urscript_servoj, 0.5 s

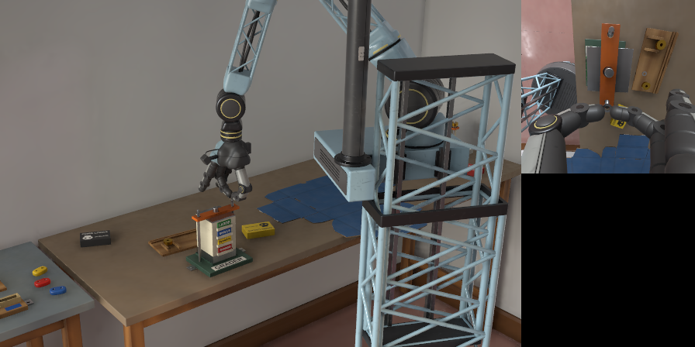R joints -57 35 8 129 -17 16 54, 280 441 183, 0 1 -100, 90 43 1, 7, tips 0 -18 158, 30 108 170, 0 13 160, -30 106 172. Torso joints 629. Base. Camera -1707 788 1078, 90 -20 -38, -21 -98 0
servoj([-0.9874, 0.6185, 0.1386, 2.2504, -0.2938, 0.2817, 0.9390])
rq_move(243)
set_thumb([0.000, -0.018, 0.158])
set_index([0.030, 0.108, 0.170])
set_middle([0.000, 0.013, 0.160])
set_ring([-0.030, 0.106, 0.172])
set_torso([0.629])
set_base([0.000, 0.000, 0.0000])

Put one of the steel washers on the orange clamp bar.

servoj([-0.9923, 0.6310, 0.1317, 2.2489, -0.2968, 0.2700, 0.9407])
rq_move(255)
set_thumb([0.000, -0.015, 0.156])
set_index([0.030, 0.112, 0.167])
set_middle([0.000, 0.008, 0.158])
set_ring([-0.030, 0.112, 0.168])
set_base([0.000, 0.000, 0.0002])
